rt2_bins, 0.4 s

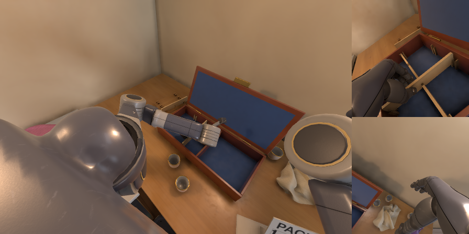R 558 -81 1310, 0 0 -100, 100 0 0, 96, tips 15 -12 123, 21 106 124, 4 106 125, -13 107 122, -28 104 102. L 441 291 842, 18 5 -98, -18 -98 -8, 0, tips 16 -40 124, 21 -56 125, 3 -53 125, -13 -49 121, -28 -53 109. Base. Head 45 47. Camera 90 58 1430, 48 48 -74, 71 -70 0

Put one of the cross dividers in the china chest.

0 128 128 128 128 128 128 0 128 128 128 128 128 128 128 128 128 128 128 128 128 128 128 128 128 118 128 128 128 255 128 128 128 128 128 128 128 128 128 128 128 128 128 128 128 128 128 128 128 128
